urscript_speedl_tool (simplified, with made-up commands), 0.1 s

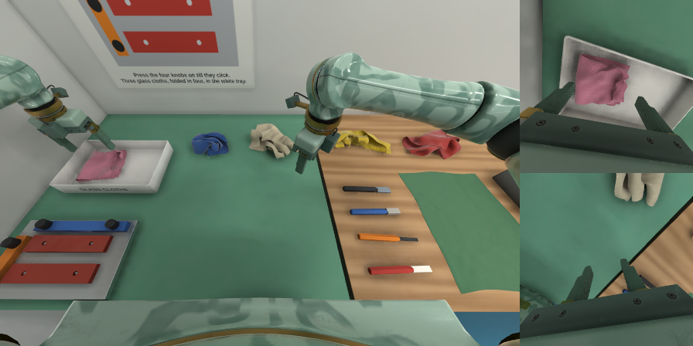R 122 359 287, -1 100 0, 64 1 77, 50. L -534 401 383, 1 100 0, 100 -1 7, 110. Base. Head 0 55. Camera 1291, 0 82 57, 100 0 0

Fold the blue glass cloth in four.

right: speedl(in_tool([0.000, 0.000, 0.000, 0.00, 0.00, 0.00]), a=5)
right: rq_move(138)
left: speedl(in_tool([0.001, 0.069, -0.014, -0.01, -0.01, 0.09]), a=5)
left: rq_move(1)
set_base([0.000, 0.000, 0.00])
set_head([0.00, 0.00])
